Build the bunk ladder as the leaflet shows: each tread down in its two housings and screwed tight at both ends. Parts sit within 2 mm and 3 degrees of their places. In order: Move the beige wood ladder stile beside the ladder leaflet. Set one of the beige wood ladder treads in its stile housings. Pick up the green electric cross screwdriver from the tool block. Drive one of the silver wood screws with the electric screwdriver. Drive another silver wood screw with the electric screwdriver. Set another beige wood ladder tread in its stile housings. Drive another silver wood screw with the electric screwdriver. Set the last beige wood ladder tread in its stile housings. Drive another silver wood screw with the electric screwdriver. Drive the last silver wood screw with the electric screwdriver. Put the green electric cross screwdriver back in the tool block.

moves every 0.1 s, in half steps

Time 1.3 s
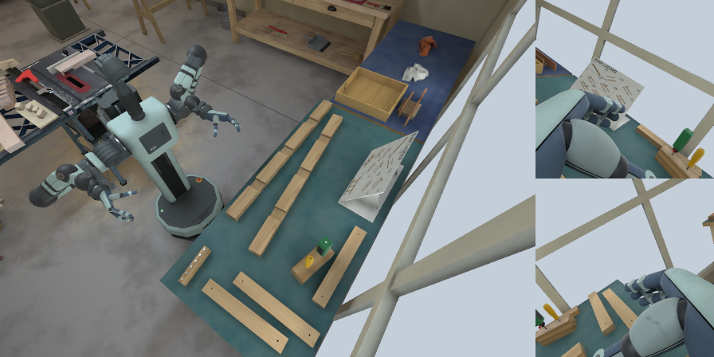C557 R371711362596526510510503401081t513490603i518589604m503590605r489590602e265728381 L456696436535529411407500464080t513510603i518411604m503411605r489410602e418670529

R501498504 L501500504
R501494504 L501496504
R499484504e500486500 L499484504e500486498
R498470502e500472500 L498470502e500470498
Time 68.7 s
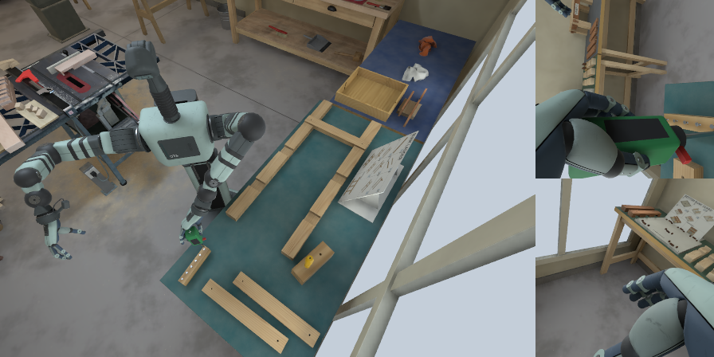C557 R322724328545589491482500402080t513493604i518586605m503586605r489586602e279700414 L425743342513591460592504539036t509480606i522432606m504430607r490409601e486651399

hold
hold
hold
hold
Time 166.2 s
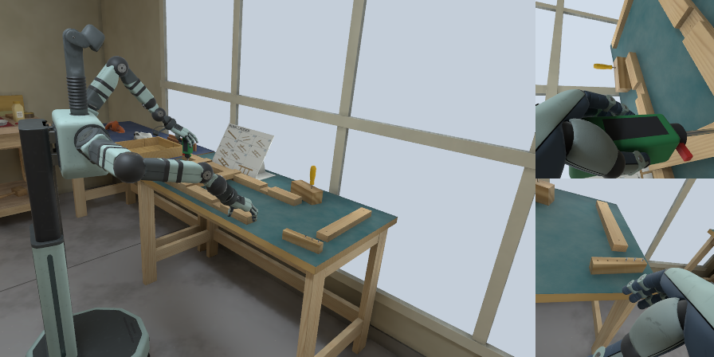C519 R485646569495589546599500513077t513495605i518584605m503584606r489585602e403587510 L403623725520587544405507530035t511479605i522431606m505430607r488407601e334530686

hold
L496500501
L497504503502500501500
L497506503
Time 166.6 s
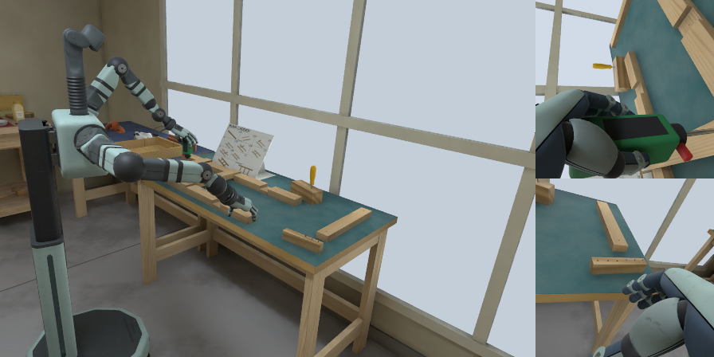C519 R485646570495589546599500513077t513495605i518584605m503584606r489585602e403587510 L403624725519587545405506530035t511479605i522431606m505430607r488407601e335530686

L498504501
L498502499
hold
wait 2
L496498499
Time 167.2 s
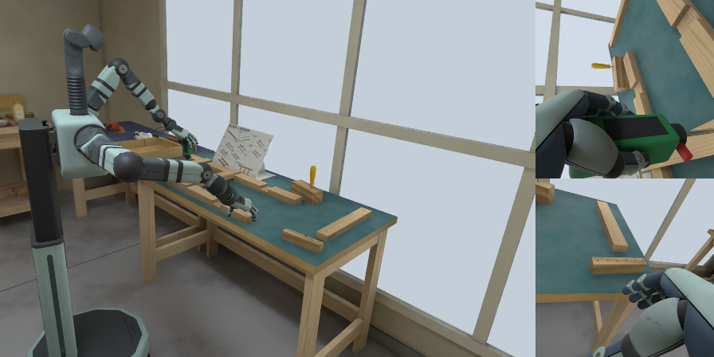C519 R485646570495589546599500513077t513495605i518584605m503585606r489585602e403587510 L403625725519587545405506530035t511479605i522431606m505430607r488407601e335530686

L495498497
L497500497
L498502499
L498508499
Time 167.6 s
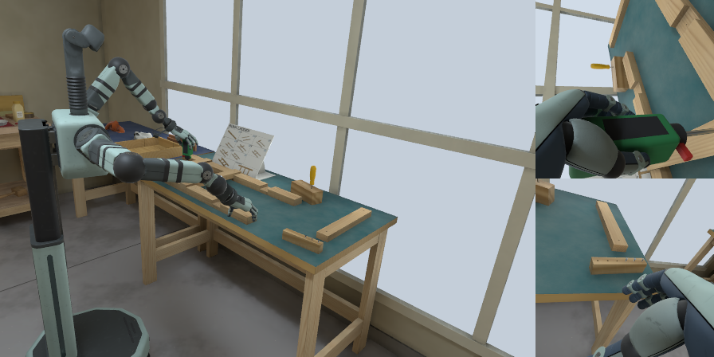C519 R485646569495589546599500513077t513495605i518584605m503584606r489585602e403587510 L403626725519587545405506530035t511479605i522431606m505430607r488407601e336531686

L496510501
hold
hold
hold
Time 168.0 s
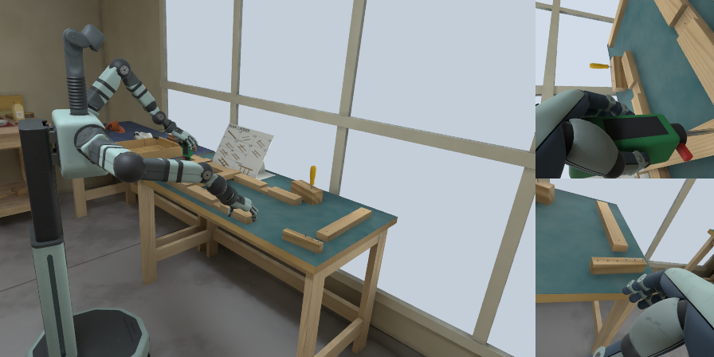C519 R485646570495589546599500513077t513495605i518584605m503584606r489585602e403587510 L403627725519587545405506530035t511479605i522431606m505430607r488407601e337531687

hold
L498510499499500498500
L498522501
L496526501
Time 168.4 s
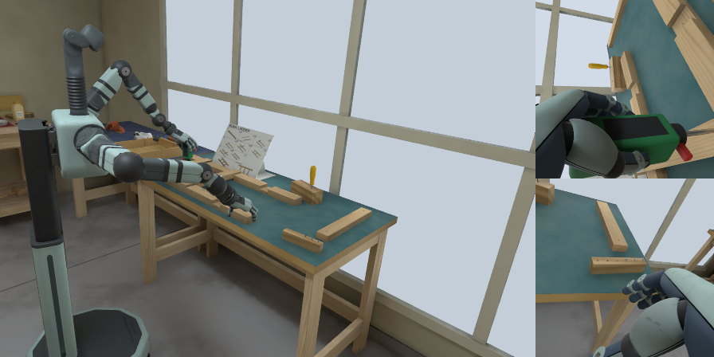C519 R485646569495589546599499513077t513495605i518584605m503584606r489585602e403587510 L403631725520587545405507530035t511479605i522431606m505430607r488407601e338533689

L496522501
L496516499
L496510499
L496506499
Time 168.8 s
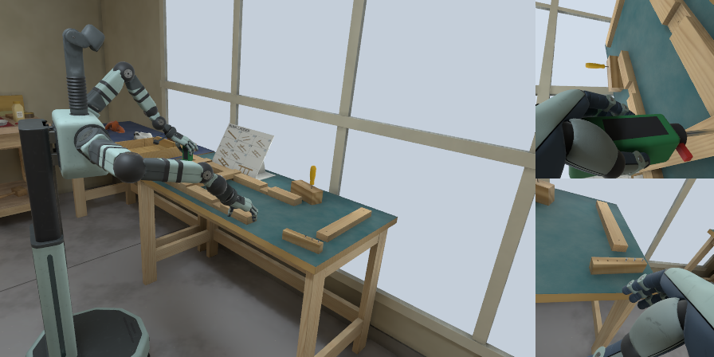C519 R485646569495589546599500513077t513495605i518584605m503585606r489585602e403587510 L403634725520587545405507530035t510479605i522431606m505430607r488407601e339535690

L496506499t506465484
L496506501
hold
L497506503498500501500
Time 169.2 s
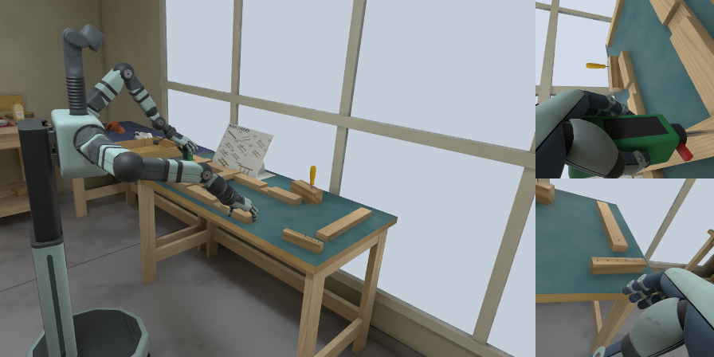C519 R485646569495589546599499513077t513495605i518584605m503585606r489585602e403587510 L403634725520587545405507530036t511479605i522431606m504430607r488407601e340536691

hold
hold
L496506499
hold
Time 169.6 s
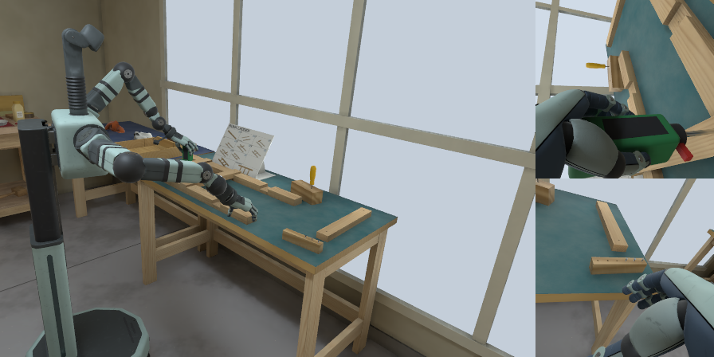C519 R485646569495589546599499513077t513495605i518584605m503585606r489585602e403587511 L403634725520587545405507529036t511479605i522431606m504430607r488407601e340536691

hold
L496506501
hold
hold
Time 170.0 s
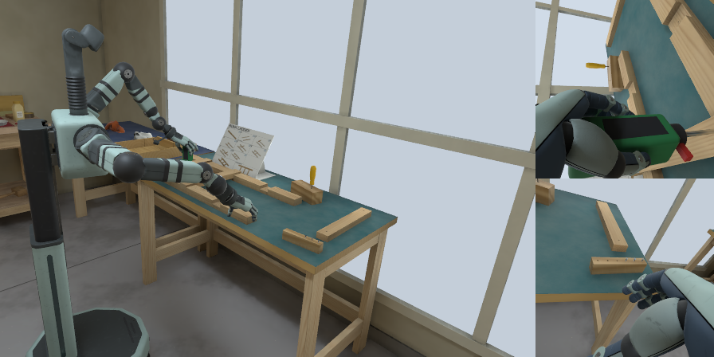C519 R485646569495589546599499513077t513495605i518584605m503585606r489585602e403587511 L403634725520587545405507529036t511479605i522431606m504430607r488407601e340536691

hold
L496508501
L496510501
L496512499
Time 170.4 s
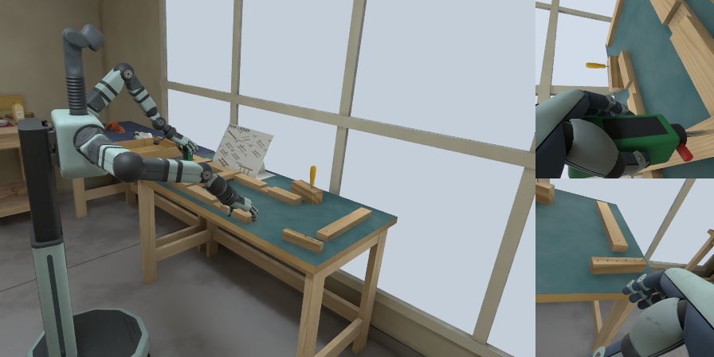C519 R485646569495589546599499513077t513495605i518584605m503584606r489585602e403587511 L403634725520587545405507529036t511479605i522431606m504430607r488407601e340536691

L496514499
L496516501
L494518502
L494518502
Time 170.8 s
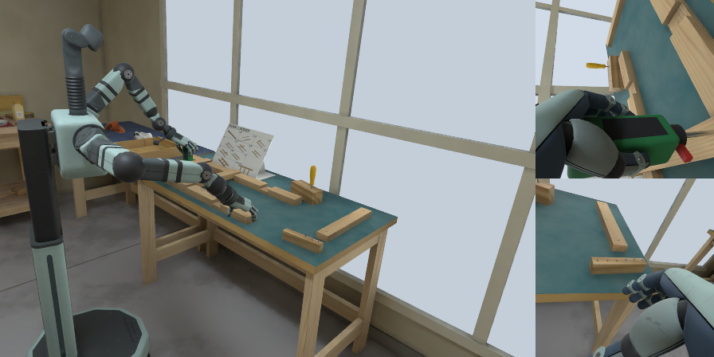C519 R484646569495589546599499513077t513495605i518584605m503585606r489585602e403586511 L403635724521587545405507529036t511480605i522432606m504430606r488406600e340536691

Lt507464484
L497518503
Lt506464484
hold
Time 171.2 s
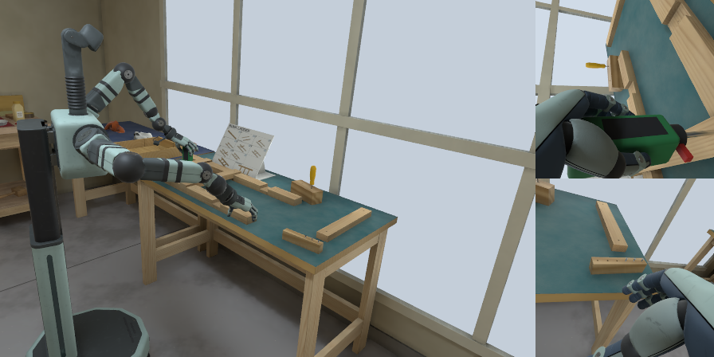C519 R484646569495589546599499513077t513495605i518584605m503584606r489585602e403586511 L403635725520587545405507529036t511480605i522432606m504431606r488406600e340536691

Lt505464484
L494516502498500501500
L494516502
hold
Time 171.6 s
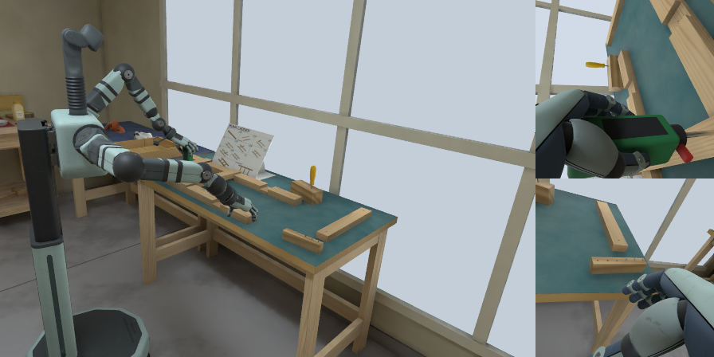C519 R484646569495589546599499513077t513495605i518584605m503584606r489585602e403586511 L403635725520587545405507529036t511480605i522432606m504431606r488406600e341537691

hold
hold
L496516501
hold
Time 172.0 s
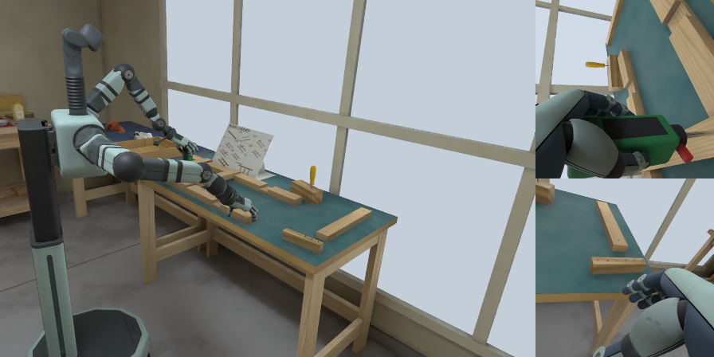C519 R484646569495589546599499513077t513495605i518584605m503584606r489585602e403586511 L403636725520587545404507529036t511480605i522432606m504431606r488406600e341537691

hold
hold
hold
hold
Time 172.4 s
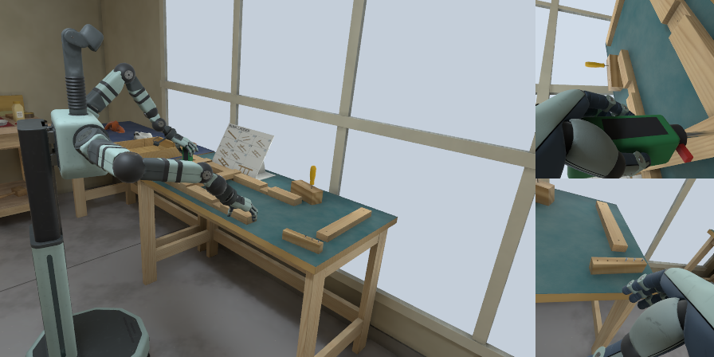C519 R484646569495589546599499513077t513495605i518584605m503585606r489585602e403586511 L403636725520587545404507529036t511480605i522432606m504431606r488406600e341537691

hold
L494514502
hold
hold
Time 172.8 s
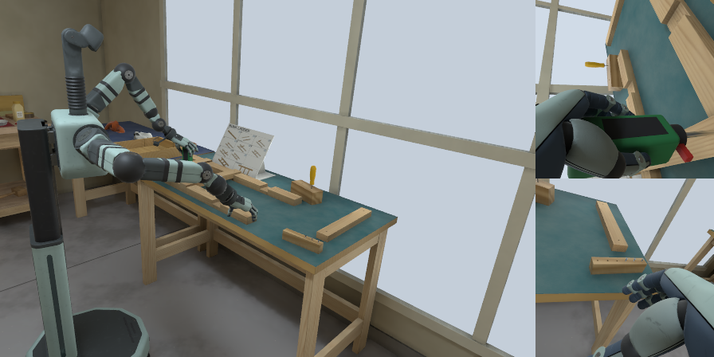C519 R484646569495589546599499513077t513495605i518584605m503584606r489585602e403586511 L403636725520587545404507529036t511480605i522432606m504431606r488406600e341537691

L496514501
hold
L497514503
hold
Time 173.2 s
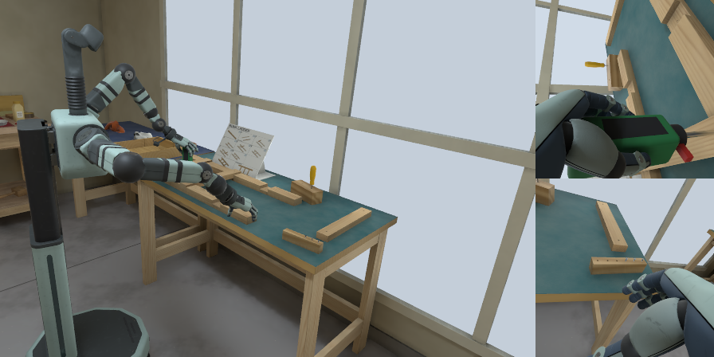C519 R484646569495589546599499513077t513495605i518584605m503584606r489585602e403586511 L403636725520587545404507529036t511480605i522432606m504431606r488406600e341537691

hold
L496514501
hold
hold
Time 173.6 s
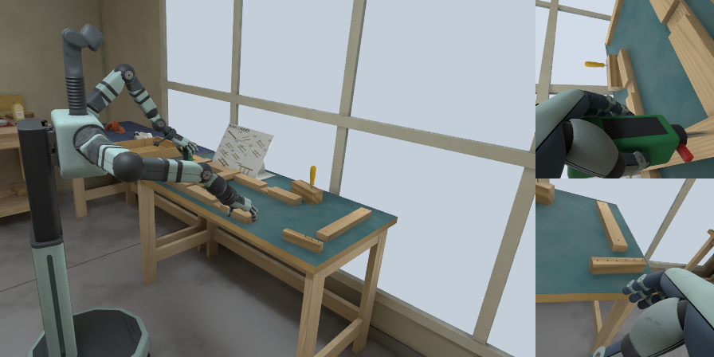C519 R484646569495589546599499513077t513495605i518584605m503584606r489585602e403586511 L403636725520587545404507529036t511480605i522432606m504431606r488406600e341537691

L494514502
hold
L496514501
L496516501
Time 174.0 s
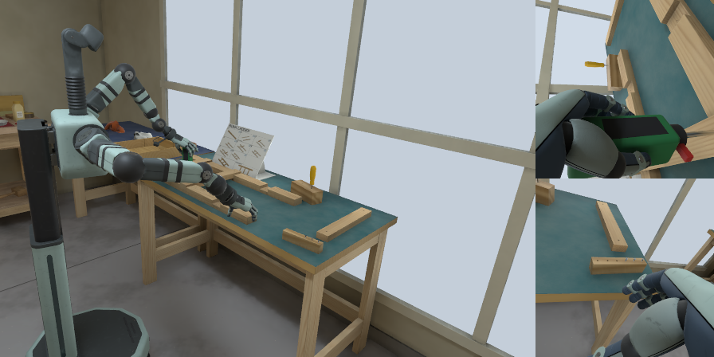C519 R484646569495589546599499513077t513495605i518584605m503584606r489585602e403586511 L403636725520587545404507529036t511480605i522432606m504431606r488406600e341537691

hold
hold
hold
hold
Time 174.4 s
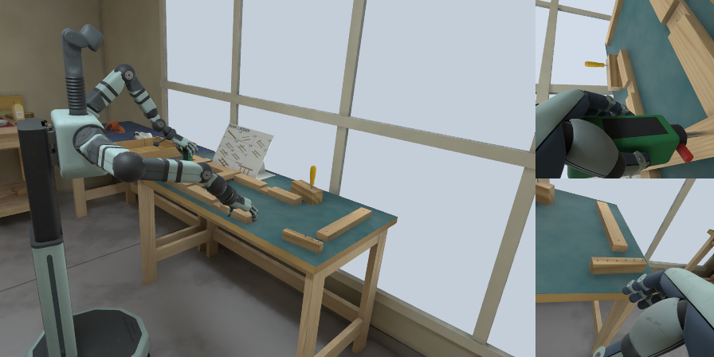C519 R484646569495589546599499513077t513495605i518584605m503584606r489585602e403586511 L403636725520587545404507528036t511480605i522432606m504431606r488406600e341537691

hold
hold
hold
hold
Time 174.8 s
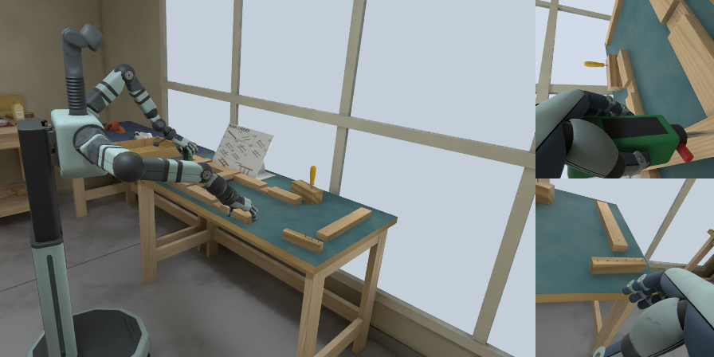C519 R484646569495589546599499513077t513495605i518584605m503584606r489585602e403586511 L403636725520587545404507528036t512480605i522432606m504431606r488406600e341537691

L496516501
hold
hold
hold
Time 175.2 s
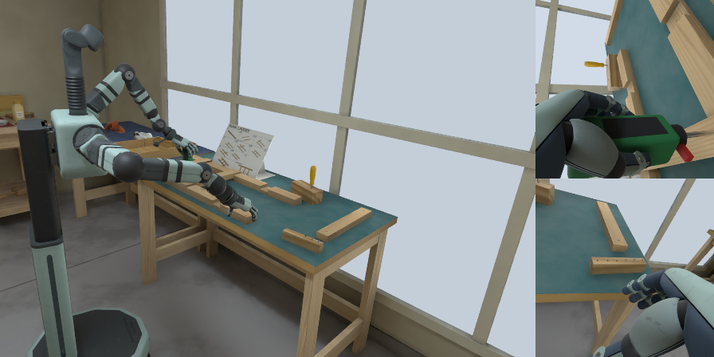C519 R484646569495589546599499513077t513495605i518584605m503584606r489585602e403586511 L403637725520587545404507528036t512480605i522432606m504431606r488406600e341537691

hold
hold
hold
L496516501
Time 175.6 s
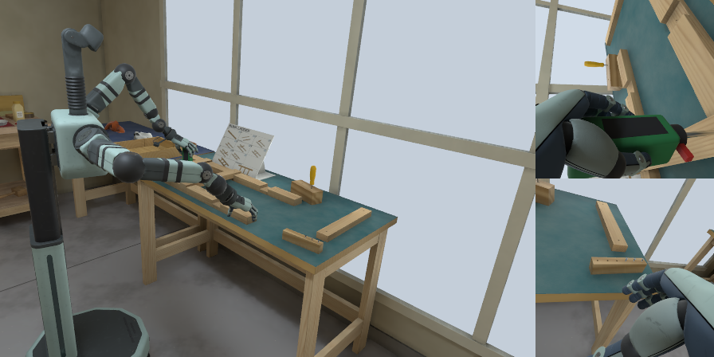C519 R484646569495589546599499513077t513495605i518584605m503584606r489585602e403586511 L403637725520587545404507528036t512480605i522432606m504431606r488406600e341537691

hold
hold
hold
L497516503
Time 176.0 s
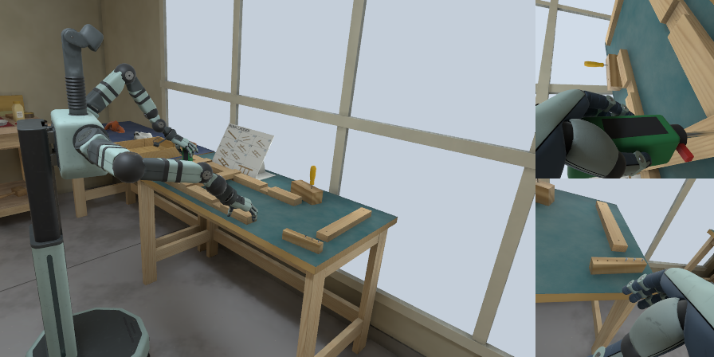C519 R484646569495589546599499513077t513495605i518584605m503584606r489585602e403586511 L403637725520587545404507528036t512480605i522432606m504431606r488406600e341537691

hold
hold
L494516502
hold
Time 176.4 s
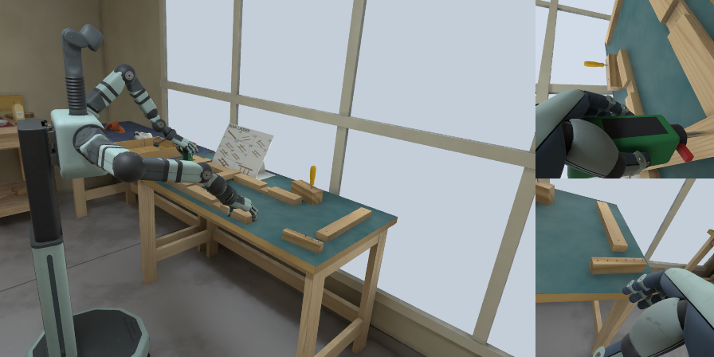C519 R484646569495589546599499513077t513495605i518584605m503584606r489585602e403586511 L403637725520587545404507528036t512480605i522432606m504431606r488406600e341538692

hold
hold
L496518501
L496520501
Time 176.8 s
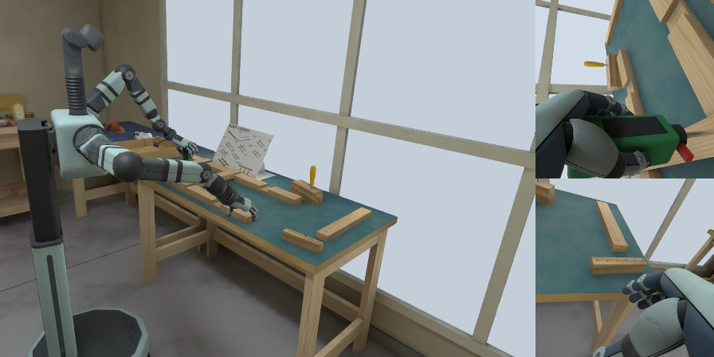C519 R484646569495589546599499513077t513495605i518584605m503584606r489585602e403586511 L403637725520587545404507528036t512480605i522432606m504431606r488406600e341538692

L496522501
L497524503
L497526503
hold
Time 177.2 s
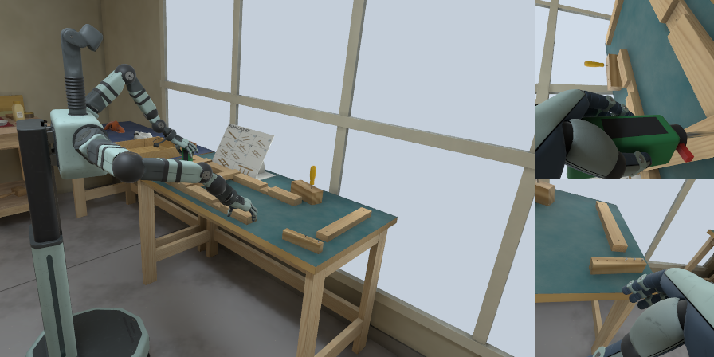C519 R484646569495588546599499513077t513495605i518584605m503585606r489585602e403586511 L403637724520587545404507528036t512480605i522432606m504431606r488406600e342538692

L495526504
hold
L495526504
hold
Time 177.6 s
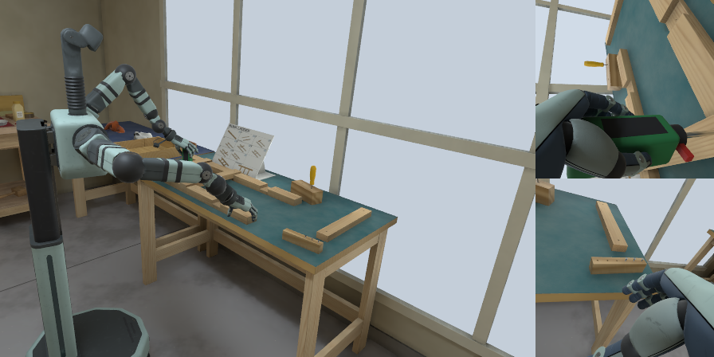C519 R484646569495589546599499513077t513495605i518584605m503584606r489585602e403586511 L403638725520587545404507528036t514480605i521431606m503432606r488406600e342538692

hold
hold
L499526502
hold
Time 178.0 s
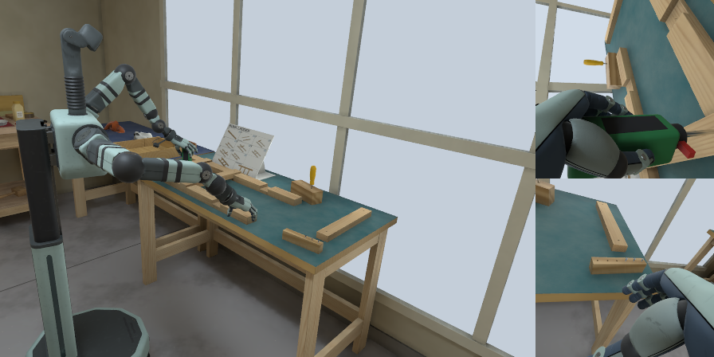C519 R484646569495589546599499513077t513495605i518584605m503584606r489585602e403586511 L403637725519587546404507527036t516480605i521431606m503432606r488406600e342538692

hold
L499528502
hold
hold
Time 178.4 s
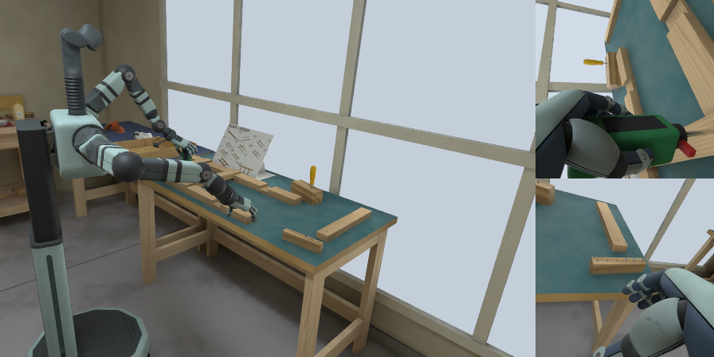C519 R484646569495588546599499513077t513495605i518584605m503584606r489585602e403586511 L403637724519587546404507527035t517480605i520431606m503433606r488406600e342538692

hold
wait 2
L499530502
hold
hold
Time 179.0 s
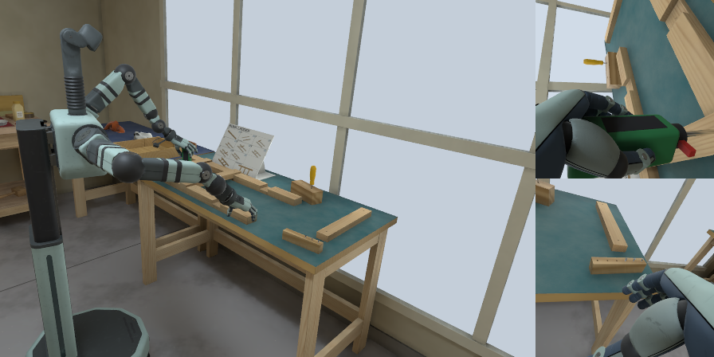C519 R484646569495588546599499513077t513495605i518584605m503584606r489585602e403586511 L403637724519587546404507527035t517480605i520430606m503433606r488406600e342538691

hold
hold
hold
hold
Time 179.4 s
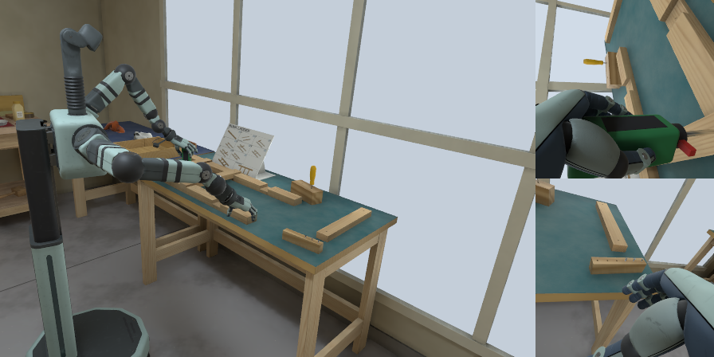C519 R484646569495588546599499513077t513495605i518584605m503585606r489585602e403586511 L402637724519587546404507527035t518480605i520430606m503433606r488406601e342538691

Lt497464484
Lt495463484
Lt493463483
hold
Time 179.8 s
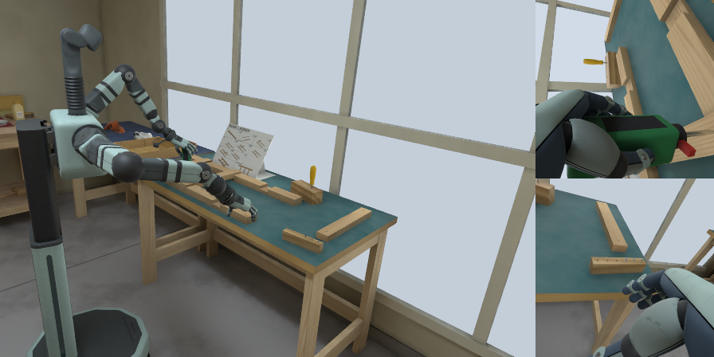C519 R484646569495588546599499513077t513495605i518584605m503584606r489585602e403586511 L403638724519587546404507526035t517480604i520430606m503433606r487406600e342538691

L499526504
L499498502500504500500
L498468499500502500500
L509452489499506498500t505465484
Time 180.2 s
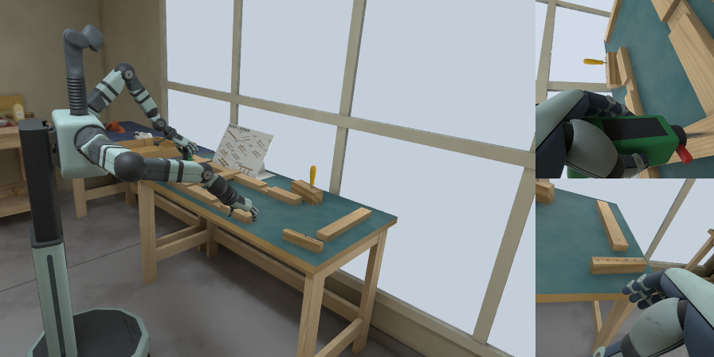C519 R485646570494589546599500513077t513495605i518584605m503585606r489585602e403587511 L403634725518587545404506527035t509480604i522432606m504431607r488406600e341536690

L515446479501510498500t508464484i498517497m500514497
L509464481t509464484
L502484491
Li498518497
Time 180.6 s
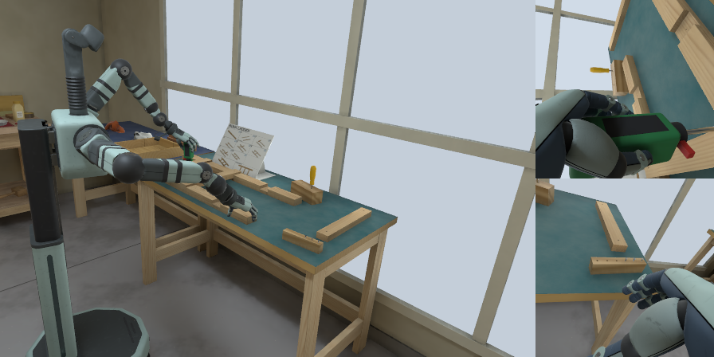C519 R484646569495588546599499513077t513495605i518584605m503584606r489585602e403587510 L405628721521587545405507531036t514479605i522431606m504431607r488407601e339532686

Lt502464484i497519497
hold
hold
B501499499
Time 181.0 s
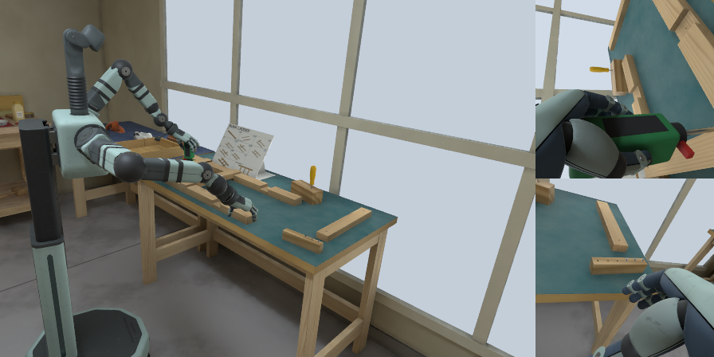C519 R485646570494589546599500513077t513495605i518584605m503584606r489585602e403587510 L406629722521587545405507531036t513479605i521431606m504431607r488407601e339532686

B505494495
B511487489
B518479482
B523472476
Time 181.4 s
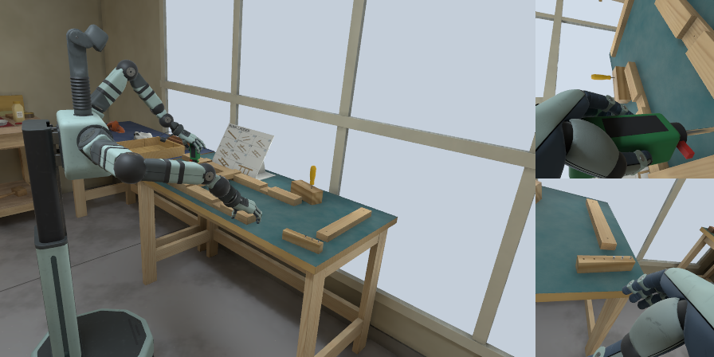C519 R490645561497589546600499509077t513495605i518584605m503584606r489585602e406586506 L417629716523587544406507534036t513479605i521431606m504431607r488407601e347533683

B528466471
B532461467
B536456463
B539451459
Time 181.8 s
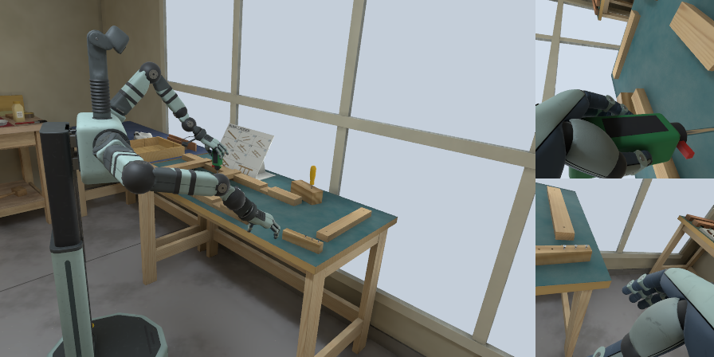C519 R506646535501589546600499499077t513495605i518584605m503584606r489585602e416587490 L449629697527587541410507543036t513479605i521431606m504431607r488407601e374532672

B541448456
B543445454
B545444453
B545444453
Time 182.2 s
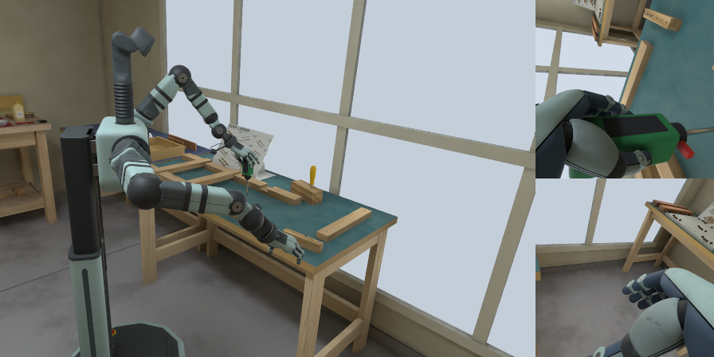C519 R523646498507589546599500485077t513495605i518584605m503585606r489585602e427587467 L489629666532587537417507555036t513479605i521431606m504431607r488407601e410532653

B544445454
B542446455
B540448457
B538452459
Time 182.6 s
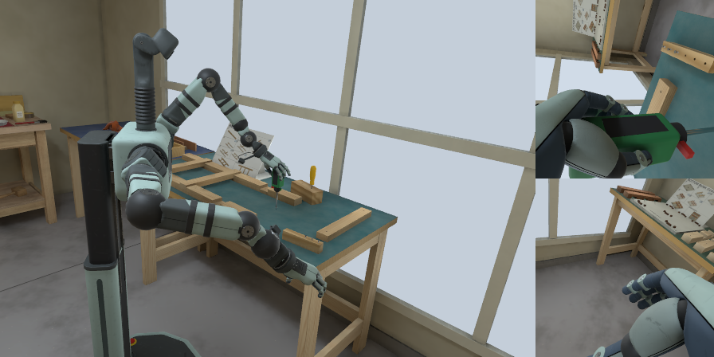C519 R534646461513589545596500472077t513495605i518584605m503584606r489585602e434587442 L522629632537587533425507566036t513479605i521431606m504431607r488407601e442532629

B535457463
B532462468
B527468473
B522474478
